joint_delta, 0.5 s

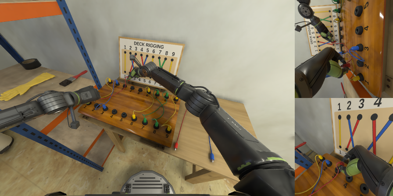R joints 76 1 -70 49 60 -40 67, 685 132 128, 4 71 -71, 100 -7 -2, 4, tips 15 34 123, 16 60 125, 7 45 63, -10 43 56, -22 41 51. L joints 81 79 -89 128 39 -43 -4, 492 308 121, 61 40 -69, -54 84 2, 3, tips 17 -34 124, 16 -60 125, 7 -45 63, -10 -43 56, -22 -42 50. Torso joints 414. Base. Head 0 46. Camera 104 3 525, 69 0 -72, 0 -100 0

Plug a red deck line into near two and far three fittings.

R484499496504483512510496t501509497i501492497m500500501r500499500l501499501 L472503491502452514526497t500491497i501508498m500501501r500500500l501501501 B500500500
